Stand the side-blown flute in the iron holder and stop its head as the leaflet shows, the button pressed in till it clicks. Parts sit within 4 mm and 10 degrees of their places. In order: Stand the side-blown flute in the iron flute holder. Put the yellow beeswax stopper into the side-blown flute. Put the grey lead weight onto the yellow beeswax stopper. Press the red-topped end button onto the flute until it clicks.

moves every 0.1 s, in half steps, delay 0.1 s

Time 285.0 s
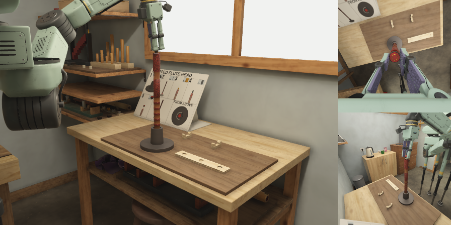C514 R486507531513599508551500414026e409493492

R500520500
R500514500
hold
hold
hold
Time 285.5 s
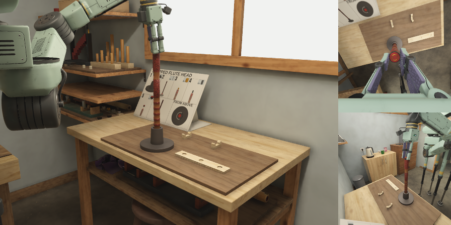C514 R486509531514599508551500414026e408495493

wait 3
R500508503
R500502503
R500496503
R500490500
hold
hold
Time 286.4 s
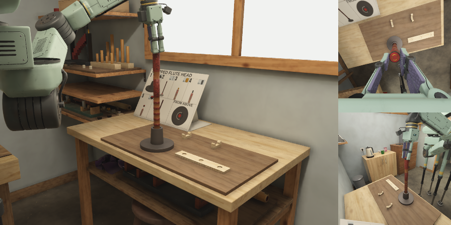C514 R486508531513599508551500414026e409494492

hold
hold
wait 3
R500504500
R500508500
hold
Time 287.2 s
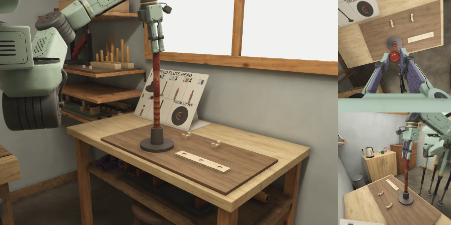C514 R486508531513599508551500414026e409494492

R500502500500500500516
hold
hold
hold
hold
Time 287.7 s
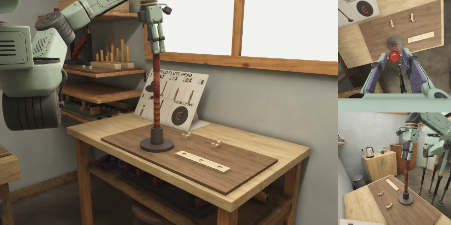C514 R486509531513599508551500414042e408494492

hold
R500498500500500500518
R500482500501500499500
R500466497
R508460479502500496500e510490496
R516466458502500496500e507496499
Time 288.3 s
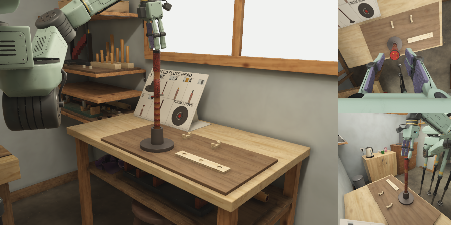C514 R486504531514599509551500414057e409493492

R524480432502500496500e499496499
R529490414503500497500e499502501
R529496408503500497500e500504503
R529498411500500497500
R523500433
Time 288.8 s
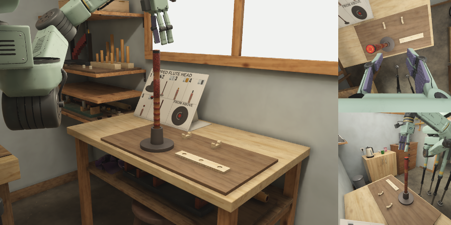C514 R493500511517598512551501414060e410492492

R516500453499500499500
R508500476
hold
hold
hold
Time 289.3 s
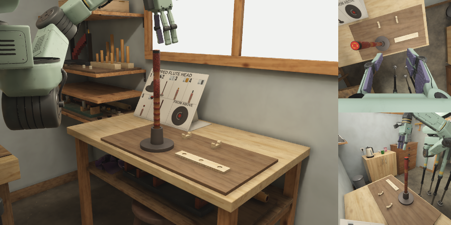C514 R496500503518598511552500414060e410491491

hold
hold
hold
hold
hold
